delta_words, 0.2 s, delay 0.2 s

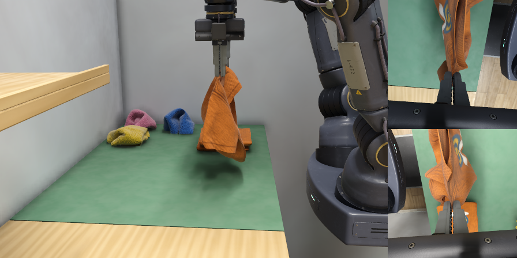R 84 111 1162, 0 100 -5, -99 1 12, 3. L 60 110 978, 1 100 5, 99 0 -12, 2. Base. Camera 1192, 0 25 97, 100 2 0

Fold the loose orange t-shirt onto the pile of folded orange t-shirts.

R left 11 down 26 tipaway 0 close 3 L left 11 down 27 tipaway 0 close 1 B500500500
